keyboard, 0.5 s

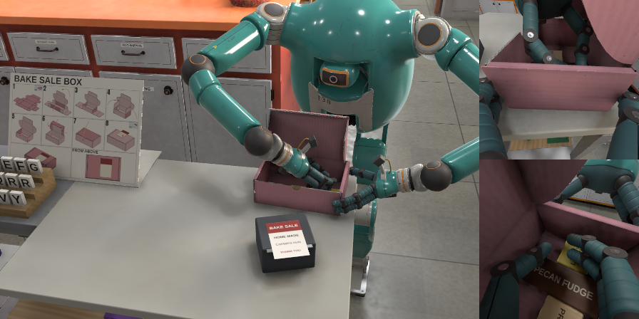R 194 790 1080, 76 63 16, 18 4 -98, 20, tips 0 -19 146, 12 18 147, -12 18 147. L 230 806 1054, -90 34 29, 31 0 95, 126, tips 0 81 141, 12 -81 142, -12 -79 143. Base. Camera 1600, -3 55 83, 100 5 0

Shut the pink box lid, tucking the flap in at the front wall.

R> d2 f8 s2
